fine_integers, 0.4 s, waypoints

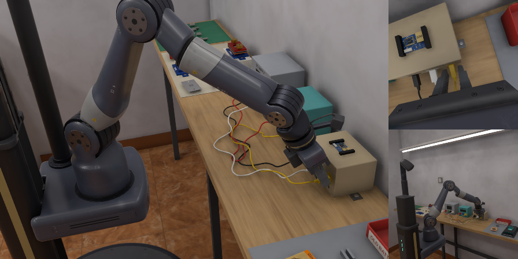R 565 -267 49, 43 0 -90, 1 -100 0, 24. Base. Camera 167 -1000 674, 13 85 -51, 98 -20 -8
56485,-26737,4914,30600,96,6977,2381,0,0,0

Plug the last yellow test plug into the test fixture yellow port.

54394,-26741,8745,30597,95,6975,2814,12,0,0
